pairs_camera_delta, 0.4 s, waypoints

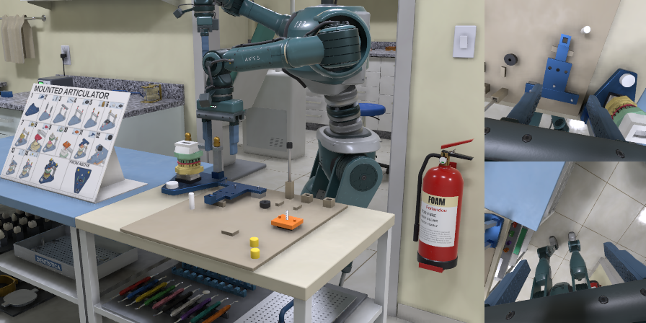R -119 -346 1799, 2 96 26, -8 -26 96, 110. L -53 -35 1379, 2 96 27, -83 -14 54, 66. Base. Camera 1332, -2 -96 -26

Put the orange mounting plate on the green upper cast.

R: position x=+0 y=+0 z=+0 rotation rx=+0.0 ry=+0.0 rz=+0.0 | L: position x=+90 y=+51 z=-111 rotation rx=+0.0 ry=+0.8 rz=-0.2
